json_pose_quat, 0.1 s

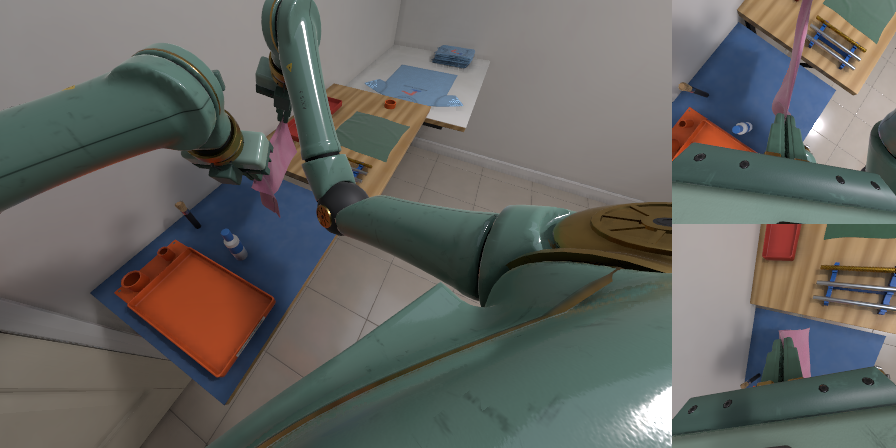R 649 -209 276, 49 3 -87, -53 -78 -33, 3. L 491 -79 272, 41 -27 -87, -61 -79 -4, 2. Base. Camera 132 -38 558, 50 -31 -81, -53 -85 0
{"right": {"position": [0.649, -0.209, 0.276], "rotation": [0.100, -0.914, 0.316, -0.234], "gripper": 0.003}, "left": {"position": [0.491, -0.079, 0.272], "rotation": [0.063, 0.914, -0.316, 0.245], "gripper": 0.002}, "base": [0.000, 0.000, 0.000]}

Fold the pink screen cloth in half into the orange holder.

{"right": {"position": [0.649, -0.210, 0.275], "rotation": [0.100, -0.914, 0.317, -0.235], "gripper": 0.006}, "left": {"position": [0.490, -0.080, 0.272], "gripper": 0.000}, "base": [-0.002, -0.010, 0.037]}
